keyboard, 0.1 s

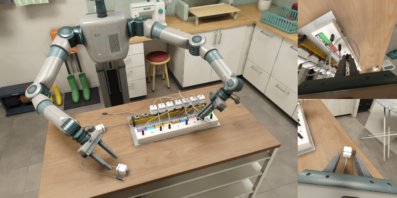R -225 887 640, 67 70 -25, -36 0 -93, 57. L 248 845 897, -58 82 -1, 0 -1 -100, 11. Base. Camera 949, -3 62 79, 100 5 0

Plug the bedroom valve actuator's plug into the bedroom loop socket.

L> a4 f3 w4 x11
